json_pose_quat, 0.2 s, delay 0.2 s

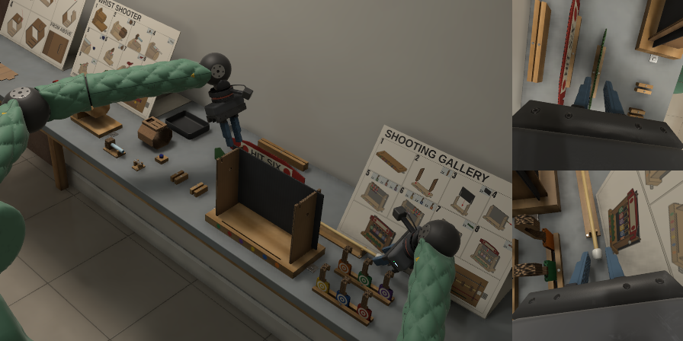R 914 -345 37, 18 64 -75, 98 -5 19, 29. L 973 187 103, -2 -37 -93, -100 5 0, 24. Base. Camera -215 -821 1124, 64 50 -58, 64 -77 4
{"right": {"position": [0.914, -0.345, 0.037], "rotation": [0.171, -0.655, -0.668, -0.310], "gripper": 0.029}, "left": {"position": [0.973, 0.187, 0.103], "rotation": [0.137, 0.675, -0.713, 0.131], "gripper": 0.024}, "base": [0.000, 0.000, 0.000]}

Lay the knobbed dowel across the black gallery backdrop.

{"right": {"position": [0.914, -0.344, 0.027], "rotation": [0.170, -0.654, -0.668, -0.310]}}
